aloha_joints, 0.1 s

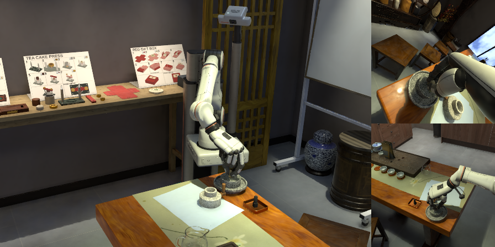R joints 23 13 103 28 66 -112, 616 -78 80, 6 2 -100, 69 73 6, 2, tips 21 54 177, 34 75 178, 8 79 178, -15 61 79, -31 59 72. Torso joints 272. Camera 2177 -654 926, -91 21 -36, 22 98 2
[0.398, 0.222, 1.800, 0.492, 1.149, -1.953, 0.02, 0.021, 0.054, 0.177, 0.034, 0.075, 0.178, 0.008, 0.079, 0.178, -0.015, 0.061, 0.079, -0.031, 0.059, 0.072, 0.272]

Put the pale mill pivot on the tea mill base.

[0.397, 0.224, 1.805, 0.498, 1.141, -1.959, 0.00, 0.023, 0.069, 0.171, 0.032, 0.068, 0.175, 0.008, 0.070, 0.174, -0.015, 0.062, 0.079, -0.030, 0.059, 0.072, 0.272]
